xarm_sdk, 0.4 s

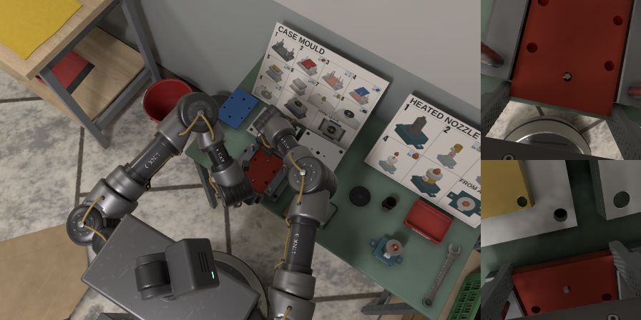R 581 18 44, -3 0 -100, -8 -100 0, 101. L 433 30 43, 42 -4 -90, -8 -100 0, 101. Base. Camera 82 -179 1347, 30 20 -93, 51 -86 -2
right.set_servo_cartesian([580.9, 17.6, 43.6, 179.9, 1.7, -4.7])
right.set_gripper_position(784)
left.set_servo_cartesian([433.4, 30.4, 42.7, 179.9, -25.2, -4.7])
left.set_gripper_position(784)
base.move(0.0, 0.0, 0.0)

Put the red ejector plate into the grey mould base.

right.set_servo_cartesian([580.5, 18.3, 28.1, 180.1, 1.9, -4.6])
right.set_gripper_position(706)
left.set_servo_cartesian([433.5, 30.2, 26.2, 179.8, -24.9, -4.6])
left.set_gripper_position(706)
